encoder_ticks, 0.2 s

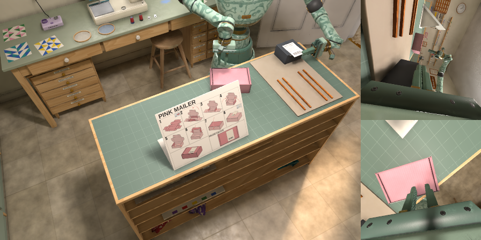R joints 99 35 -101 79 113 -91 81, 589 -223 162, 15 -3 -99, -14 -99 1, 22. L joints 20 37 -8 68 155 -96 21, 482 275 88, 28 -96 -6, 2 -5 100, 0. Torso joints 347. Base. Camera 1715 -478 1220, -59 0 -81, 6 100 -4
3173,2441,897,2952,3334,1017,2969,22,2271,2464,1956,2827,3812,960,2283,0,347,0,0,2048

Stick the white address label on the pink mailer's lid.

3174,2440,897,2952,3335,1016,2969,22,2260,2455,1994,2859,3790,951,2322,0,347,0,0,2048
